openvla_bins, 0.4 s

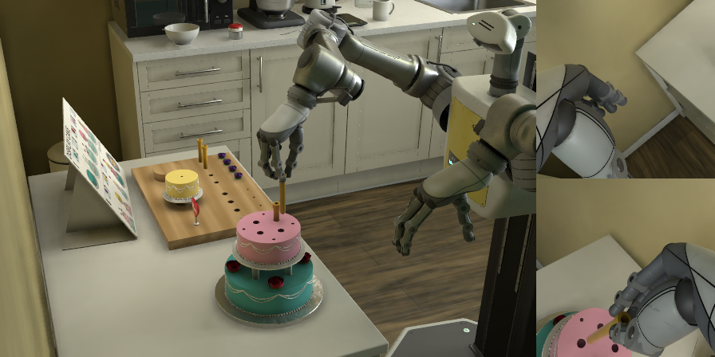R 29 -11 1417, 1 89 45, -79 28 -54, 6, tips 16 37 134, 27 58 136, 7 60 135, -11 47 60. L 278 98 1145, 0 89 45, 97 -10 21, 104, tips 9 10 133, 25 -112 135, 6 -113 135, -11 -113 131. Base. Camera 947, -1 -89 -45

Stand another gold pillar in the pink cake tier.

128 136 131 128 128 128 0 128 128 128 128 128 128 128 128 128 128 128 128 128 128 128 128 128 128 255 128 128 128 128 128 128 128 128 128 128 128 128 128 128 128
